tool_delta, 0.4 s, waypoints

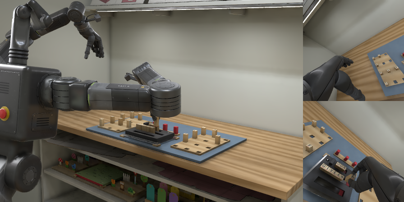R 30 356 1459, 0 100 0, 65 0 76, 5, tips 15 32 124, 16 58 125, 7 45 63, -10 43 56, -22 42 51. L -266 121 1676, 0 100 0, -47 0 -88, 96, tips 15 12 123, 21 -106 124, 4 -106 125, -13 -107 122, -28 -104 102. Base. Camera 466, 0 19 98, 100 -2 0

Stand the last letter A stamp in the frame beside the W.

R501501534497501506495t502510497i502491496m500500500r500500500l500500500 L500500500500500500500 B501500500
